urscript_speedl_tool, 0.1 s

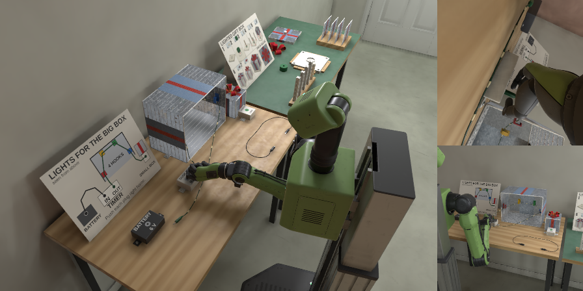R -112 1083 1027, -57 24 78, -81 -1 -59, 14, tips 17 27 106, 17 68 108, 7 43 70, -10 41 62. Base. Camera 1133, 0 68 73, 100 1 0

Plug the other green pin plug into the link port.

speedl(in_tool([-0.002, 0.001, -0.037, 0.00, 0.00, 0.00]), a=5)
rq_move(218)
set_thumb([0.000, 0.000, 0.000])
set_index([0.000, 0.000, 0.000])
set_middle([0.000, 0.000, 0.000])
set_ring([0.000, 0.000, 0.000])
set_base([0.000, 0.000, 0.00])
